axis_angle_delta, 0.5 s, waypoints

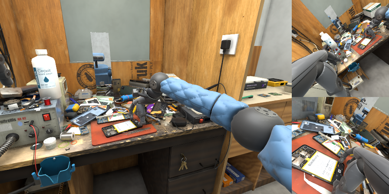R 853 -164 21, -5 17 -98, 99 15 -3, 34, tips 17 12 114, 27 82 116, 6 44 66, -13 41 58. L 544 134 280, 0 0 -100, -100 0 0, 96, tips 17 13 122, 29 -106 123, 6 -107 125, -18 -107 121. Camera 300 -28 331, 90 -29 -33, -30 -95 0

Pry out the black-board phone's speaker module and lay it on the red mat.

right position: -0.8 2.9 3.2; rotation: -0.77 -0.63 -0.01 1.8; gripper: 1.9; thumb: 0.2 1.0 -0.2; index: -0.1 -1.2 -0.2; middle: 0.0 0.1 -0.2; ring: 0.0 0.1 -0.1
left position: -0.1 0.0 0.1; rotation: -0.07 -0.93 -0.35 0.1
